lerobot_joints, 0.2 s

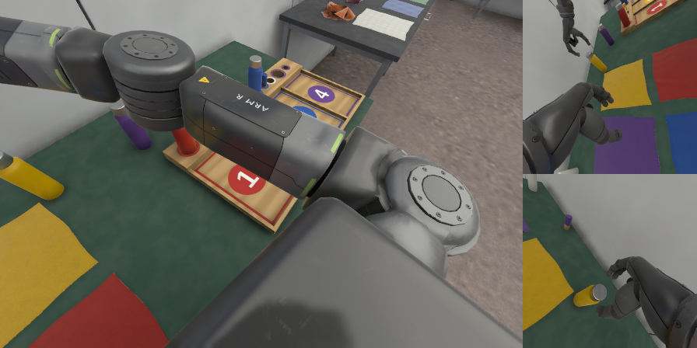R joints 100 -15 -81 36 78 -63 15, 625 177 998, 0 0 -100, 80 60 0, 66, tips 15 6 124, 24 87 125, 6 87 125, -10 40 66, -21 39 59. L joints 96 99 -76 98 121 -82 -52, 348 485 1003, 0 0 -100, -60 80 0, 56, tips 14 -11 124, 24 -82 125, 7 -83 125, -10 -41 66, -22 -39 59. Torso joints 242. Base. Head -43 54. Camera 87 -45 1316, 35 -40 -85, -68 -73 6
{"right_j1.pos": 100.3, "right_j2.pos": -14.7, "right_j3.pos": -81.2, "right_j4.pos": 35.8, "right_j5.pos": 78.1, "right_j6.pos": -62.6, "right_j7.pos": 15.1, "right_grip.pos": 69, "right_thumb_x.pos": 14.9, "right_thumb_y.pos": 6.4, "right_thumb_z.pos": 124.4, "right_index_x.pos": 24.0, "right_index_y.pos": 87.1, "right_index_z.pos": 125.4, "right_middle_x.pos": 6.4, "right_middle_y.pos": 87.4, "right_middle_z.pos": 125.4, "right_ring_x.pos": -10.1, "right_ring_y.pos": 39.8, "right_ring_z.pos": 66.3, "right_little_x.pos": -21.0, "right_little_y.pos": 39.4, "right_little_z.pos": 59.4, "left_j1.pos": 96.0, "left_j2.pos": 98.7, "left_j3.pos": -76.0, "left_j4.pos": 97.9, "left_j5.pos": 121.0, "left_j6.pos": -82.0, "left_j7.pos": -52.0, "left_grip.pos": 58, "left_thumb_x.pos": 14.4, "left_thumb_y.pos": -11.2, "left_thumb_z.pos": 124.5, "left_index_x.pos": 23.8, "left_index_y.pos": -81.9, "left_index_z.pos": 125.3, "left_middle_x.pos": 6.5, "left_middle_y.pos": -82.6, "left_middle_z.pos": 125.4, "left_ring_x.pos": -9.9, "left_ring_y.pos": -40.5, "left_ring_z.pos": 65.7, "left_little_x.pos": -21.6, "left_little_y.pos": -39.3, "left_little_z.pos": 59.3, "t1.pos": 241.9, "forward.pos": 0.0, "left.pos": 0.0, "turn_left.pos": 0.0, "pan.pos": -43.0, "tilt.pos": 54.4}

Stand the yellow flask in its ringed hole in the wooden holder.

{"right_j1.pos": 100.1, "right_j2.pos": -15.8, "right_j3.pos": -81.4, "right_j4.pos": 34.2, "right_j5.pos": 78.1, "right_j6.pos": -61.8, "right_j7.pos": 14.7, "right_grip.pos": 69, "right_thumb_x.pos": 15.0, "right_thumb_y.pos": 5.8, "right_thumb_z.pos": 124.3, "right_index_x.pos": 24.0, "right_index_y.pos": 87.8, "right_index_z.pos": 125.4, "right_middle_x.pos": 6.4, "right_middle_y.pos": 87.5, "right_middle_z.pos": 125.5, "right_ring_x.pos": -10.1, "right_ring_y.pos": 39.9, "right_ring_z.pos": 66.4, "right_little_x.pos": -21.1, "right_little_y.pos": 39.7, "right_little_z.pos": 58.5, "left_j1.pos": 96.0, "left_j2.pos": 98.7, "left_j3.pos": -75.9, "left_j4.pos": 97.9, "left_j5.pos": 121.0, "left_j6.pos": -82.0, "left_j7.pos": -51.9, "left_grip.pos": 59, "left_thumb_x.pos": 14.5, "left_thumb_y.pos": -11.3, "left_thumb_z.pos": 124.5, "left_index_x.pos": 23.8, "left_index_y.pos": -82.0, "left_index_z.pos": 125.3, "left_middle_x.pos": 6.6, "left_middle_y.pos": -82.7, "left_middle_z.pos": 125.4, "left_ring_x.pos": -9.9, "left_ring_y.pos": -39.9, "left_ring_z.pos": 66.3, "left_little_x.pos": -21.6, "left_little_y.pos": -38.7, "left_little_z.pos": 59.5, "t1.pos": 241.7, "forward.pos": 0.0, "left.pos": 0.0, "turn_left.pos": 0.0, "pan.pos": -43.0, "tilt.pos": 54.4}
